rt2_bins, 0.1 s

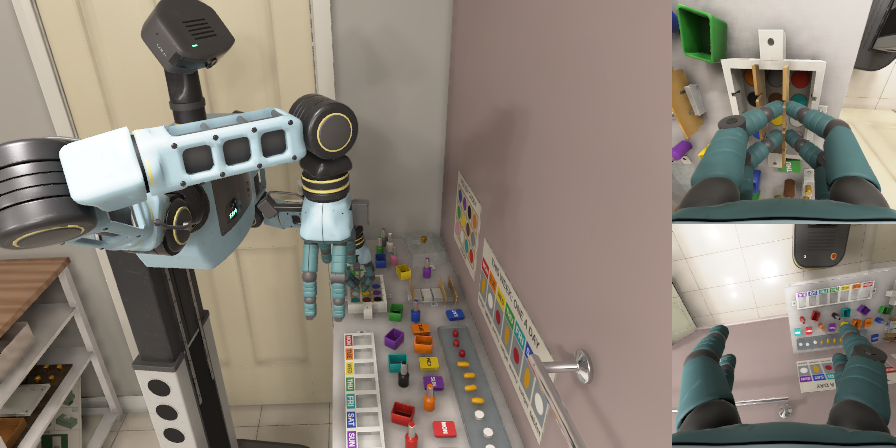R 364 -305 456, 0 0 -100, 0 100 0, 112, tips 19 -66 131, 19 66 131, -19 66 131, -19 -66 131. L 337 256 54, 10 2 -99, -98 -15 -10, 0, tips 19 7 130, 19 -6 131, -19 -7 130, -19 7 131. Base. Camera 468 -841 831, -15 87 -46, 99 14 -5

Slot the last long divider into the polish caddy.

0 128 128 128 128 128 128 0 128 128 128 128 128 128 128 128 128 128 128 128 128 128 128 128 128 128 255 128 128 128 128 128 128 128 128 128 128 128 128 128 128 128
